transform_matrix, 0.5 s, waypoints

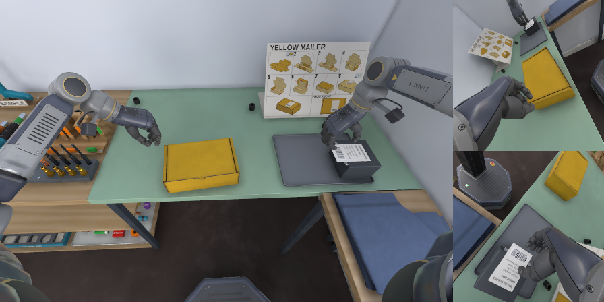R 525 -398 899, 0 -47 -88, 0 88 -47, 45, tips 15 17 125, 21 77 125, 4 77 126, -13 77 121, -28 80 109. L 537 221 914, 0 0 -100, -28 96 0, 1, tips 16 -44 124, 21 -69 125, 4 -50 125, -13 -51 121, -28 -53 109. Base. Camera 110 -3 1399, 62 -3 -78, -4 -100 0
right matrix: -1.000 -0.002 -0.003 0.525 -0.001 0.881 -0.472 -0.398 0.004 -0.472 -0.881 0.899; gripper: 0.045; thumb: 0.015 0.017 0.125; index: 0.021 0.077 0.125; middle: 0.004 0.077 0.126; ring: -0.013 0.077 0.121; little: -0.028 0.080 0.109
left matrix: -0.960 -0.280 0.000 0.537 -0.280 0.960 -0.002 0.221 0.000 -0.002 -1.000 0.914; gripper: 0.001; thumb: 0.016 -0.044 0.124; index: 0.021 -0.069 0.125; middle: 0.004 -0.050 0.125; ring: -0.013 -0.051 0.121; little: -0.028 -0.053 0.109
base: 0.000 0.000 0.000

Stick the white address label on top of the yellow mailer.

right matrix: -1.000 -0.003 -0.003 0.525 -0.001 0.881 -0.473 -0.399 0.004 -0.473 -0.881 0.858; little: -0.028 0.079 0.109
left matrix: -0.956 -0.294 0.001 0.538 -0.294 0.956 0.003 0.220 -0.002 0.003 -1.000 0.914; gripper: 0.000; thumb: 0.015 -0.044 0.124; index: 0.021 -0.059 0.125
